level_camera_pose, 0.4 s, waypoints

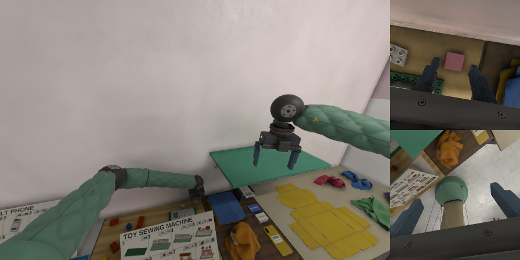R 289 292 408, 0 100 0, 99 0 -17, 110. L 4 835 725, -4 98 20, 98 0 19, 47. Base. Camera 873, 0 36 93, 100 0 0
R572573352500600500599500483110 L501709431496598520598500519047 B500500500

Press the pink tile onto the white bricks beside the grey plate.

L501714432
